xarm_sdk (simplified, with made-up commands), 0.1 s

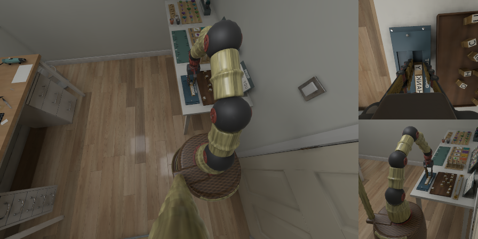R 651 -87 44, 1 -1 -100, -12 -99 1, 31. Base. Camera 34 176 869, 35 -9 -93, -25 -97 0
arm.set_servo_cartesian([651.0, -87.4, 43.6, 179.7, -0.4, -6.9])
arm.set_gripper_position(202)
base.move(0.0, 0.0, 0.0)

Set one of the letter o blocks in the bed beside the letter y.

arm.set_servo_cartesian([651.2, -87.0, 51.2, 179.7, -0.3, -7.0])
base.move(0.1, 0.0, 0.0)
